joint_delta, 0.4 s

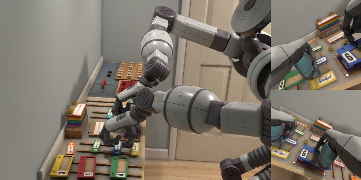R joints 144 12 -109 109 63 -71 110, 693 189 59, -1 14 -99, 100 -4 -1, 7, tips 24 38 133, 27 75 136, 9 56 79. L joints -41 105 69 119 63 -52 59, 717 344 21, 1 -13 -99, -100 -3 0, 17, tips 24 -32 133, 26 -84 136, 8 -54 93. Torso joints 277. Base. Camera 616 1489 681, 3 -94 -35, -100 -5 4

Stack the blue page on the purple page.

R480493479500469510522493t501502500i500497500m500500500 L492501495499487509508497t500496500i500504499m500500500 T499
